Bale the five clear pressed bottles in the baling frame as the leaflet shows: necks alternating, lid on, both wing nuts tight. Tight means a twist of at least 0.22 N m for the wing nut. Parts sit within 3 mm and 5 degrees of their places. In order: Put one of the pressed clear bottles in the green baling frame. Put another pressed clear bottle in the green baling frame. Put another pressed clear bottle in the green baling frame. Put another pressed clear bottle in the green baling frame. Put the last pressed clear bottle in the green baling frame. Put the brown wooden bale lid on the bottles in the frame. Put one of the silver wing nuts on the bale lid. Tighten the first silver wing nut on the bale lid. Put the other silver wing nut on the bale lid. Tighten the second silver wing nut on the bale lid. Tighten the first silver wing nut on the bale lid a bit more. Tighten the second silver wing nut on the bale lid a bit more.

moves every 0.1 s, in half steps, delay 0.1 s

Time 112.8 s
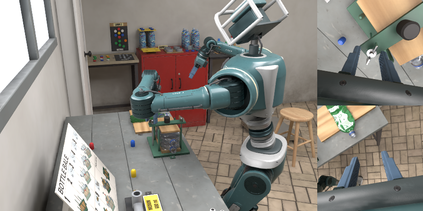C521 R544621683454588509516498599044e640599682 L487645579500600500579500438038e483595504

L456500506500488500500
L468500528499488501500
L491502545499488501500
L512500553501488501500
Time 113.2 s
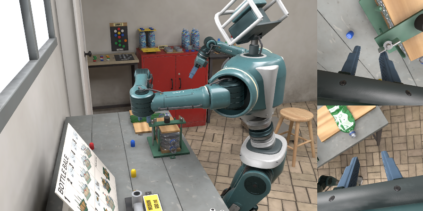C521 R544621683454588509516498599044e640599682 L479644580500600500583500444038e482594506

L533500540501488501500
L546500522500488500500
L544500494500488500500
L532500470501488499500
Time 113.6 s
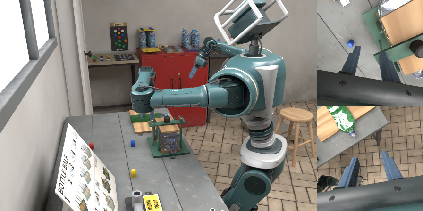C521 R544622683454589509516498599044e640599682 L484644588500600500588500452037e482594513

L512500449501488499500
L491502442500488500500
L470502451499488499500
L454502469499488499500
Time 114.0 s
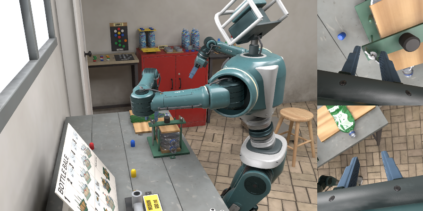C521 R545622683454588509516498599044e640599682 L487644580499600501591501459038e482595505

L455500499500490500500
L463500525499490501500
L482500545499488501500
L505500554500488500500
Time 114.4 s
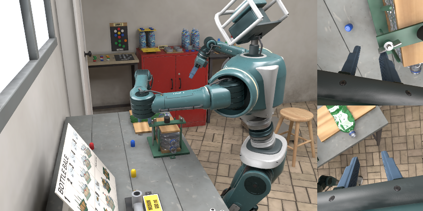C521 R545621683454588509516498599044e640599682 L479644578500600500594500467038e483595504

L525500546501488501500
L539500529501488501500
L542500498500488500500
L537500472500488500500
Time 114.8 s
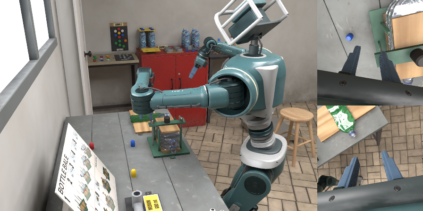C521 R544622683454589509516498599044e640599682 L482644587499600500597501476037e482595512

L522500451500488500500
L501500441501488499500
L477502447499488499500
L461502462499490499500
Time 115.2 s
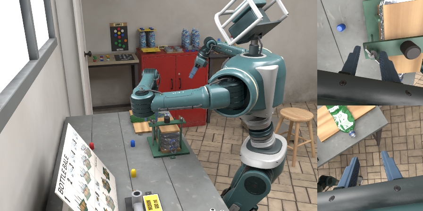C521 R545622683454588509516498599044e640599682 L486644577499600501599501485038e483595501

L455502493500490500500
L459500520500488500500
L475500543499488501500
L496500554499488501500
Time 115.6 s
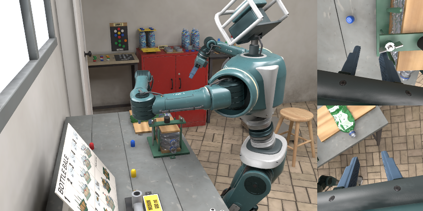C521 R545621683454588509516498599044e640599682 L479645576500600501600500492038e483596501

L519500548501488501500
L535500533501488501500
L542500504500488500500
L543500478500488500500e499494476
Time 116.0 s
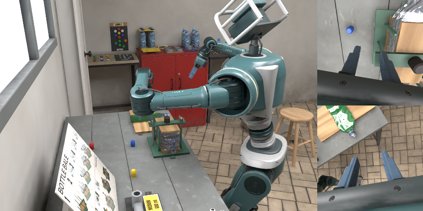C521 R544622683454589509516498599044e640599682 L481645585500600500600500501037e482596510

L529500455501488499500
L511500442501490499500
L488502442499490499500
L470502457499488499500
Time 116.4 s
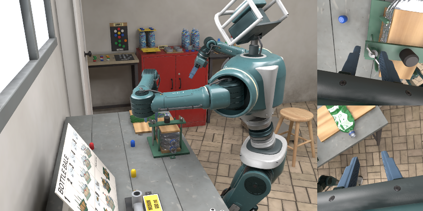C521 R545622683454588509516498599044e640599682 L487645578499600501600501509038e483595503

L458500491499488499500
L456500517499488501500
L468500539499488501500
L486500552500488500500
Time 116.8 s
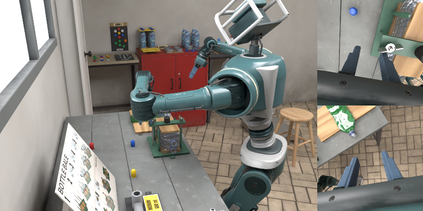C521 R545621683454588509516498599044e640599682 L480645575500600500598500518038e483595500

L509500550501488501500
L530500537501488501500
L544500508500490500500
L546500481500490500500
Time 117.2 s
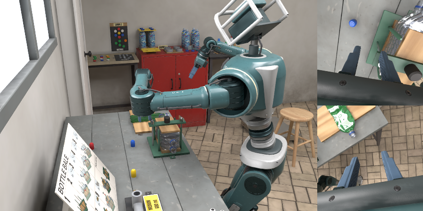C521 R544622683454589509516498599044e640599682 L481645584500600500596500528037e482595509

L536500457500488500500
L521502444501488499500
L497502445500488497500
L481500457499490499500
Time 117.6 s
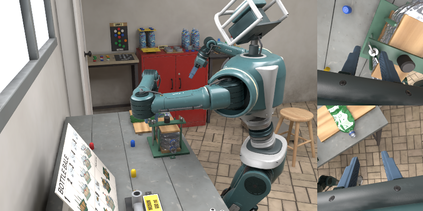C521 R545622683454588509516498599044e640599682 L487645577499600501594500535038e483596502

L497500489497494500500
L521502516
L520502539500500500500
L506500544
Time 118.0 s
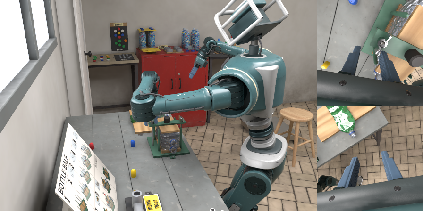C521 R544621683454588509516498599044e640599682 L487645574500600500592500539038e483596499

L499500531
hold
hold
hold
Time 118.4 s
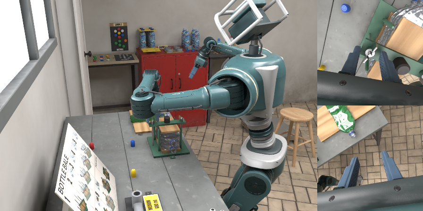C521 R544622683454588509516498599044e640599682 L488645580500600500592500539038e483596505

L499508501
L499514501501502501462
L500512500
hold
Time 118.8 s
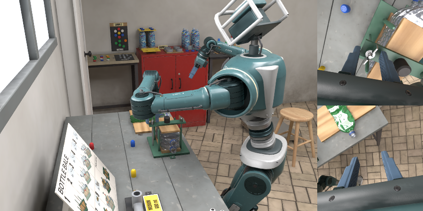C521 R544622683454588509516498599044e640599682 L488647580499600501592500539030e483597505

hold
hold
hold
L500500500500506500500
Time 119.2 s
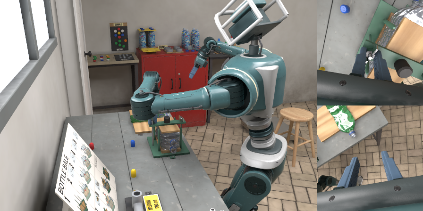C521 R544622683454588509516498599044e640599682 L488647580499600501592500538016e483597505

L500500500500544500500
L500500500500586500500
L500500500500608500500
L500500500499612501500
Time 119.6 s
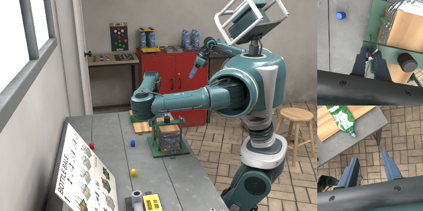C521 R544622683454588509516498599044e640599682 L488647580499600501600501508016e483597505

L500500500499612501500e499488499
L500500500499614501500
L501500501500614500500
L501500501500606500500
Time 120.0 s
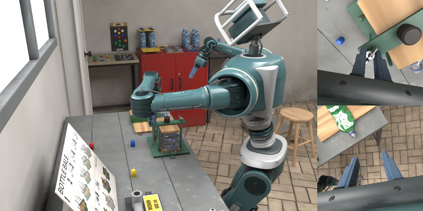C521 R544622683454588509516498599044e640599682 L488647580499600501575501434016e483595505

L501500499500568500500
L501500499500528500500
hold
hold
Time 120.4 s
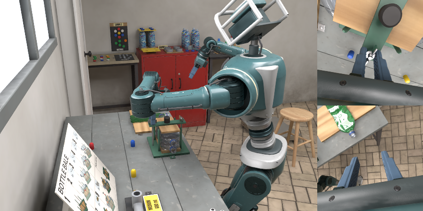C521 R544622683454588509516498599044e640599682 L488647580499600501533501406016e482595505

L501500499500538500500
L501500499500578500500
L501500499500598500500
L501500499499600501500
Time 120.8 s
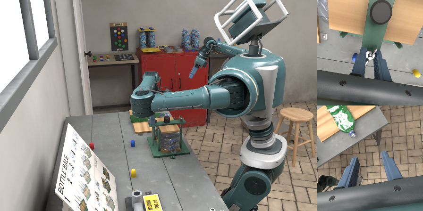C521 R544622683454588509516498599044e640599682 L488647580499600501507501400016e482595505

L501500499499598501500
L501500499499592501500
L499500499500560500500
L499500499500524500500
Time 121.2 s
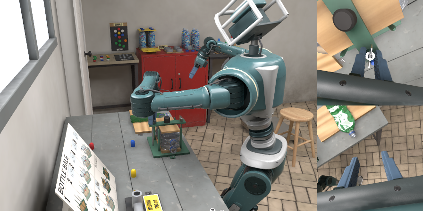C521 R544621683454588509516498599044e640599682 L488647580499600501442500419017e482595505

hold
hold
L500500500500540500500
L500500500500572500500e500490503
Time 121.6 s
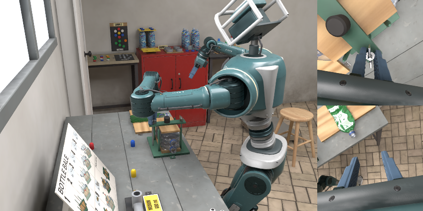C521 R544622683454588509516498599044e640599682 L488647580499600501433500426016e482595505

L500500500500558500500
L500500500500526500500
hold
hold
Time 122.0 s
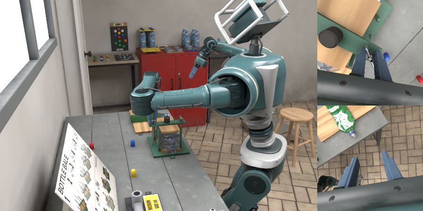C521 R544622683454588509516498599044e640598682 L488647580499600501412500452016e482593505

L500500500500530500500
L500500500500552500500
L500500500500542500500
L500500500500520500500
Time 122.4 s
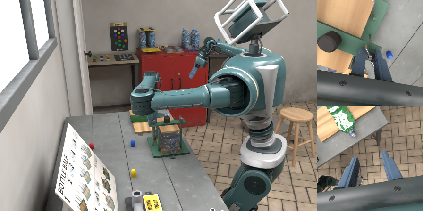C521 R545622683454588509516498599044e640598682 L488647580499600501405500467017e482593505

L500500500500508500500
hold
L500500500500506500523
hold
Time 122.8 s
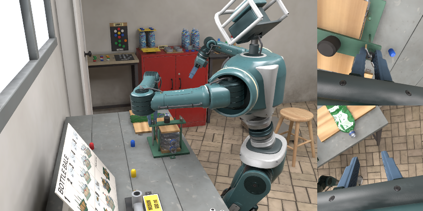C521 R544622683454588509516498599044e640598682 L488647580499600501403499474017e482593505

hold
hold
L499494499
L499472499
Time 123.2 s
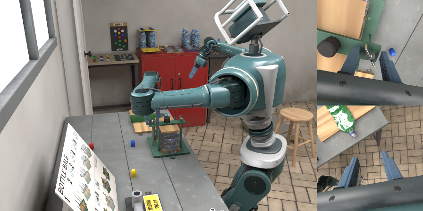C521 R544621683454588509516498599044e640598682 L488647580499600501403499476040e482593505

L500450500500498500500
L507450502500486500500
L511464503500472500500
L514482503500466500500
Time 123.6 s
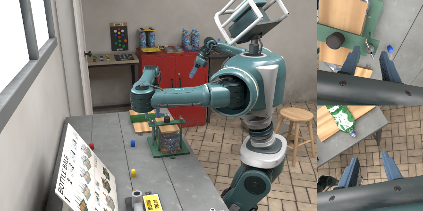C521 R544621683454588509516498599044e640598682 L489639580499600501405499470040e482589505

L514492503499464499500
L517498503499462499500
L515500505500462500500
L516500502500462500500
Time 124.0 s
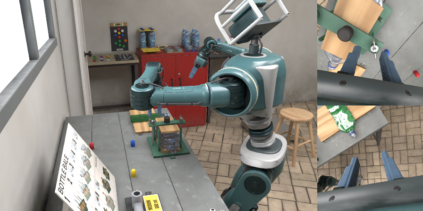C521 R544622683454588509516498599044e640598682 L492637581499600500416500445040e482589507

L514500503500462500500
L514500503500462500500
L517500503500462500500
L517500503500462500500
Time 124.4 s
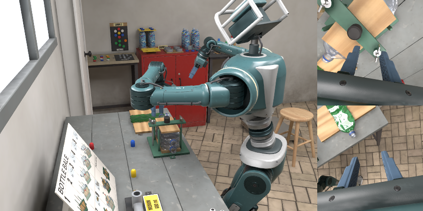C521 R544621683454588509516498599044e640598682 L495637581499600500432500426040e482589508

L516500502500462500500
L514500503500462500500
L514500503500462500500
L516500502501462499500e501490504
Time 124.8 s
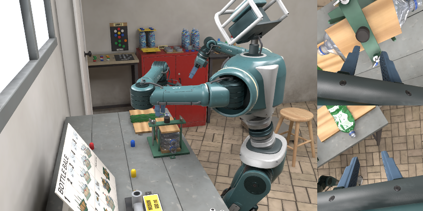C521 R544621683454588509516498599044e640598682 L499637582499600500459500409040e482589509

L516500502501462499500e501492507
L514498503500462500500
L517500503500464500500
L517498503500462500500
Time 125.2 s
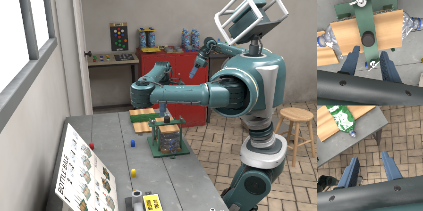C521 R545622683454588509516498599044e640599682 L501637582499600500482500402040e482588510

L516500502500462500500
L514500503500462500500
L515500505500462500500
L515500505500462500500
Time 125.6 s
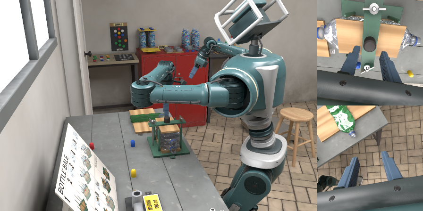C521 R544621683454588509516498599044e640599682 L505637583499600500510500400040e482588512

L516500502500462500500
L516500502500462500500
L516500502500462500500
L514500503500462500500
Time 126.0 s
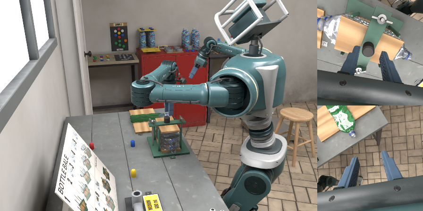C521 R544621683454588509516498599044e640599682 L508637584499600500537500407040e482588514

L515500505501462499500
L515500505501462499500
L516502502500462500500
L516502502500462500500
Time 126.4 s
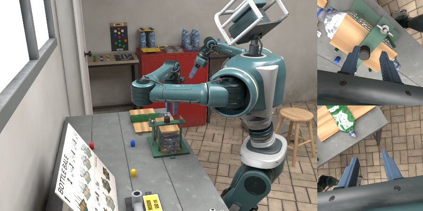C521 R544621683454588509516498599044e640599682 L512637584500600501564501423040e483588516

L516500502500462500500
L514500503500462500500
L514500503500464500500e503488511
L515500505500462500500e501490510
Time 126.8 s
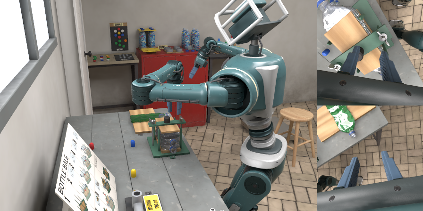C521 R544621683454588509516498599044e640599682 L515637585500600500581501441040e483588517

L517500503500462500500
L516500502500462500500
L516502502500462500500
L515502505500462500500
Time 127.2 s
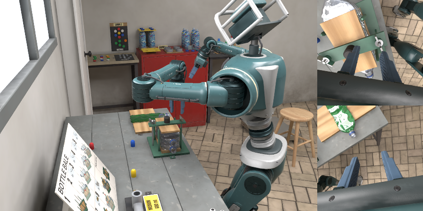C521 R544621683454588509516498599044e640599682 L518637586499600500595501469040e483586520

L515500505500462500500
L514500503500462500500
L514502500500464500500
L511514500500474500500
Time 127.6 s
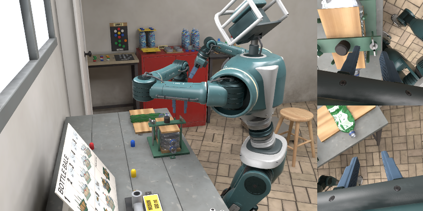C521 R544622683454588509516498599044e640599682 L521637586499600500600501494040e483586522

L507524502500484500500
L503520500
hold
L500500500
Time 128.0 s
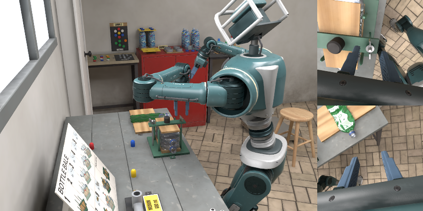C521 R544622683454588509516498599044e640599682 L523641586499600500600501507040e483588523

hold
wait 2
L500504500500508500500
L500508500500516500500
L500514500500522500500
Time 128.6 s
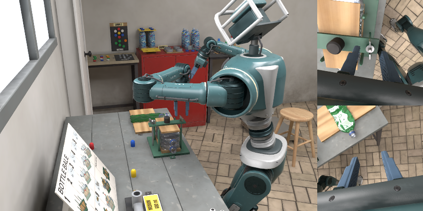C521 R544621683454588509516498599044e640599682 L523641586499600500600501505040e483588523

L500518500501524499500
L500524500501516499500
L499528499500506500500
L499520499
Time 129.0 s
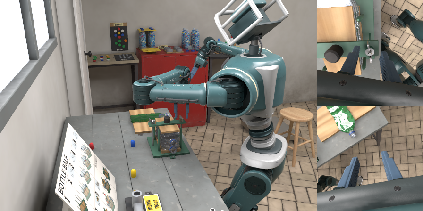C521 R544621683454588509516498599044e640599682 L523645586500600501600500490040e483590522

hold
hold
L500498500500500500460
hold
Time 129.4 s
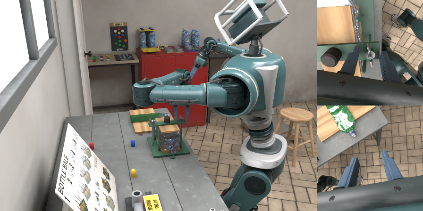C521 R544621683454588509516498599044e640599682 L523647586500600501600500490039e483591522

hold
hold
hold
hold
